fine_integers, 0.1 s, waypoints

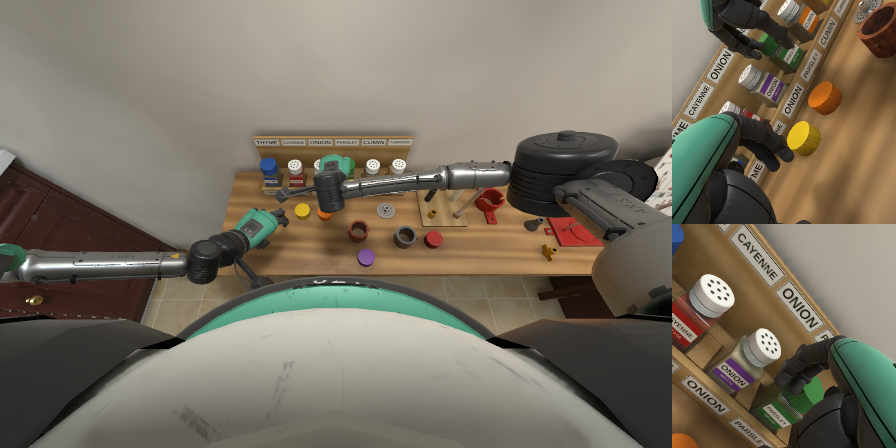R 452 6 920, 23 -16 -96, 97 10 22, 54, tips 15 12 125, 24 81 125, 6 81 125, -10 40 66, -22 39 59. L 316 167 879, 30 2 -96, -78 58 -23, 53, tips 15 -13 124, 24 -81 125, 6 -81 125, -10 -40 66, -21 -39 60. Base. Head 0 63. Camera 68 0 1434, 44 0 -90, 0 -100 0
45212,556,92020,19362,21019,558,5370,1457,1221,12459,2365,8082,12520,634,8101,12512,-964,3996,6572,-2175,3948,5914,31600,16662,87898,-13205,25377,-1733,5304,1511,-1284,12413,2409,-8076,12540,574,-8100,12535,-1006,-4045,6627,-2107,-3881,5975,0,0,0,-16,11000

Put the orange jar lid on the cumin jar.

41760,2457,87874,13775,25421,1642,5362,1473,1230,12463,2437,8028,12500,635,8082,12508,-993,4019,6505,-2162,3951,5929,32015,17182,87869,-13363,25285,-1668,5393,1482,-1287,12489,2413,-8081,12537,519,-8099,12531,-1013,-4068,6599,-2075,-3870,5975,-8,61,2,-42,10876
